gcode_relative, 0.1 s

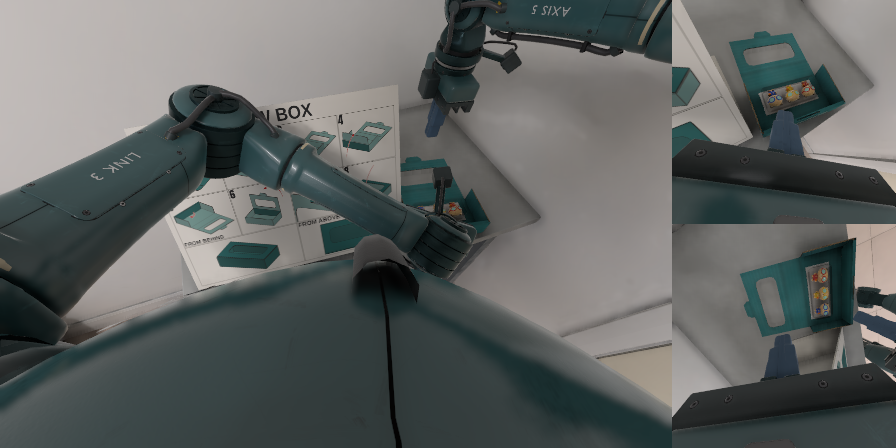R 574 -123 967, -1 0 -100, -96 -28 1, 0. L 421 -139 877, 68 -21 -70, -28 -96 1, 0. Base. Head 7 57. Camera 99 8 1329, 54 7 -84, 12 -99 0

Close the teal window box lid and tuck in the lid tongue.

T1 G91 G1 X0.0 Y0.0 Z-6.5
